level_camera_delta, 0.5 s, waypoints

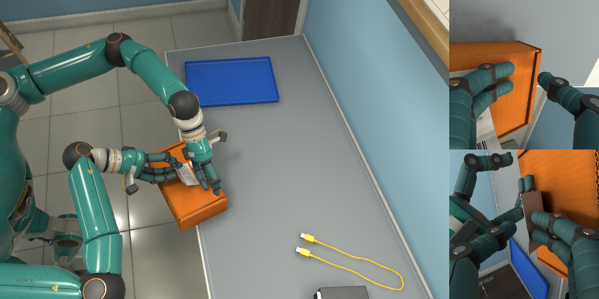R -121 859 516, 84 51 19, -50 86 -10, 16, tips 0 -17 146, 12 16 147, -12 16 147. L -21 900 487, 28 83 -48, 42 -56 -71, 26, tips 0 24 145, 12 -19 145, -12 -20 145. Base. Camera 991, 1 83 56, 100 -1 0

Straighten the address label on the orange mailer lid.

R510501502500500500499t500500500i500500500m500499500 L510508502500500500512t500500500i500488503m500489504 B500500500
